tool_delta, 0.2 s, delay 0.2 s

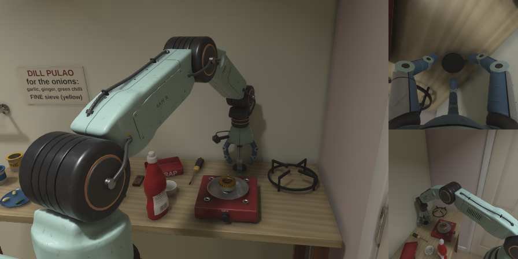R 132 574 999, 0 100 1, 16 -1 99, 65, tips 0 -41 146, 35 20 146, -35 20 146. Base. Camera 598, -2 40 92, 100 5 0

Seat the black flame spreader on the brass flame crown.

R500500510500500500501t500500500i500500500m499501500
